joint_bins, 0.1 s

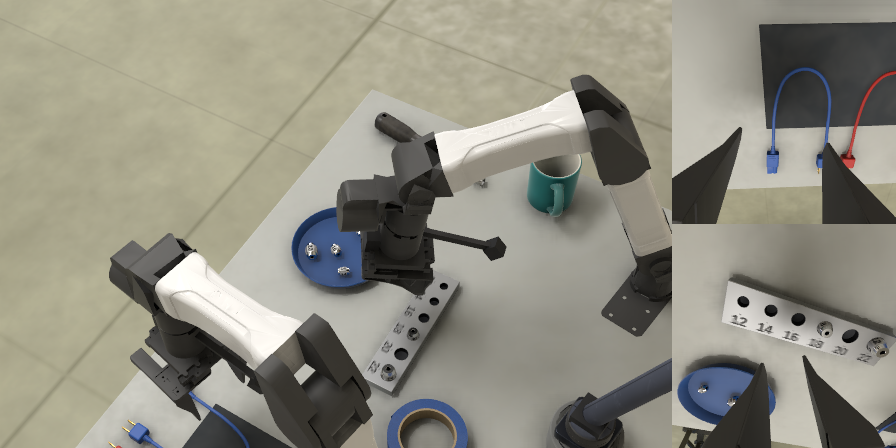R joints 47 23 84 65 92 6, 313 -33 88, 13 9 -99, -65 76 -2, 34. L joints 2 26 73 82 92 -3, 398 297 119, -2 3 -100, 8 100 3, 75. Camera -162 613 1282, 43 -43 -80, -76 -65 -6

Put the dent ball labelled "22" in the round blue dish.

139 136 120 125 128 127 117 128 128 128 128 128 128 255
